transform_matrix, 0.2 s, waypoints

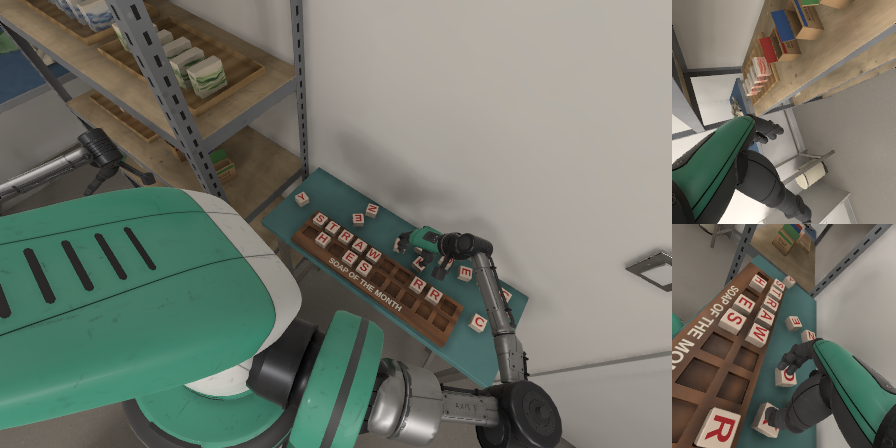R 439 -299 73, 2 1 -100, 42 91 2, 52, tips 15 13 125, 24 80 126, 7 81 125, -10 41 66, -21 39 60. L 266 546 220, -43 57 -70, -90 -35 27, 96, tips 15 12 123, 21 -106 124, 4 -106 125, -13 -107 122, -28 -104 102. Base. Camera -17 -186 879, 50 14 -85, 35 -94 5
right matrix: -0.906 0.422 0.016 0.439 0.423 0.906 0.010 -0.299 -0.010 0.016 -1.000 0.073; gripper: 0.052; thumb: 0.015 0.013 0.125; index: 0.024 0.080 0.126; middle: 0.007 0.081 0.125; ring: -0.010 0.041 0.066; little: -0.021 0.039 0.060
left matrix: 0.087 -0.898 -0.432 0.266 -0.741 -0.348 0.575 0.546 -0.666 0.270 -0.695 0.220; gripper: 0.096; thumb: 0.015 0.012 0.123; index: 0.021 -0.106 0.124; middle: 0.004 -0.106 0.125; ring: -0.013 -0.107 0.122; little: -0.028 -0.104 0.102
base: 0.000 0.000 0.000

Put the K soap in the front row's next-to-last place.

right matrix: -0.895 0.446 0.016 0.449 0.446 0.895 0.010 -0.327 -0.010 0.016 -1.000 0.067; gripper: 0.053; little: -0.021 0.039 0.059
